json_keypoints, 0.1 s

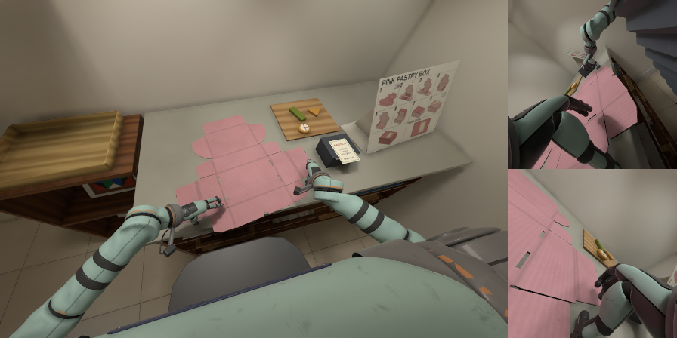R 379 -318 814, 23 -8 -97, 90 -35 24, 29, tips 13 11 91, 13 68 91, 5 37 62. L 310 75 832, 10 -22 -97, -38 89 -24, 81, tips 13 10 103, 18 -89 104, 3 -90 105. Base. Head -14 53. Camera 105 -19 1398, 51 -15 -85, -25 -97 2
{"right": {"points": [351.6, -308.2, 930.1, 356.8, -309.8, 807.7, 400.9, -326.9, 819.6], "thumb": [13.0, 10.8, 91.0], "index": [12.9, 67.9, 91.1], "middle": [5.3, 36.5, 62.2]}, "left": {"points": [298.4, 100.9, 948.8, 291.1, 119.5, 820.2, 329.7, 29.8, 844.4], "thumb": [13.0, 10.1, 102.9], "index": [17.8, -89.0, 104.3], "middle": [3.4, -89.5, 105.4]}, "base": [0.0, 0.0, 0.000], "head": [-0.250, 0.929]}

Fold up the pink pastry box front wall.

{"right": {"points": [352.1, -309.3, 924.4, 357.1, -310.9, 802.1, 401.7, -328.2, 814.0], "thumb": [12.3, 10.3, 90.8], "index": [12.6, 68.0, 91.1], "middle": [5.3, 36.5, 62.3]}, "left": {"points": [297.9, 100.0, 944.3, 290.7, 118.6, 815.7, 329.3, 28.9, 839.9], "middle": [3.7, -89.8, 105.4]}}
